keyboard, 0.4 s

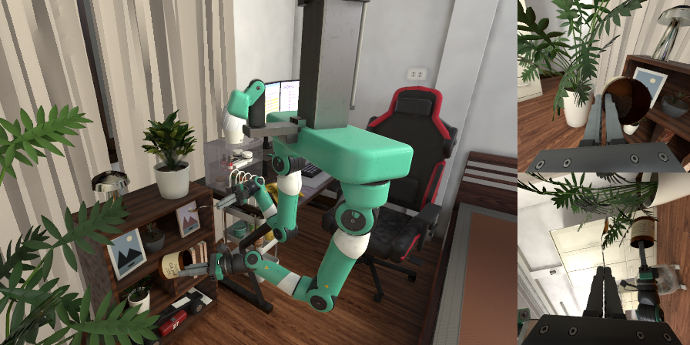R -143 517 950, -55 -2 -83, 23 96 -18, 2. L -251 666 762, -99 16 -3, -7 -25 97, 5. Base. Camera 1368, 0 37 93, 100 -1 0

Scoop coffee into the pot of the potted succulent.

R> d22 f57 s69 i7 q10 l3 x2 L> x2
